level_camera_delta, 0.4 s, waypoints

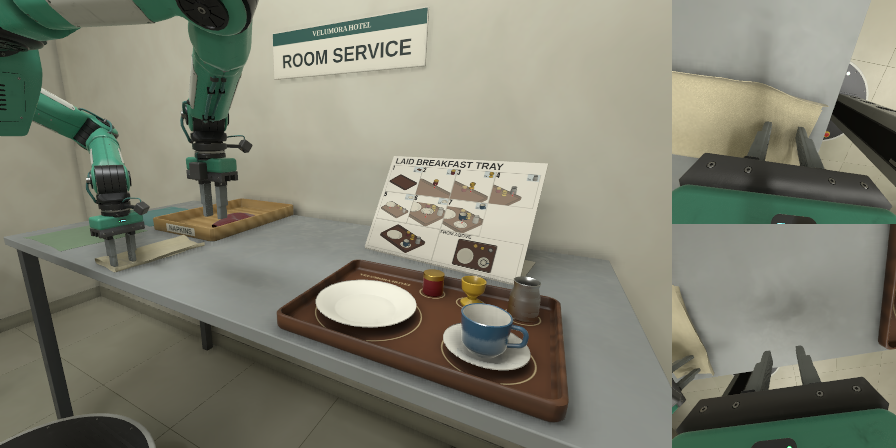R -272 174 769, -1 100 1, 86 1 -51, 35. L -557 321 863, 0 100 -1, -51 -1 -86, 36. Base. Camera 335, 0 25 97, 100 0 0

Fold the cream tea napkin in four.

R500500500 L502503504500500500480 B500500500
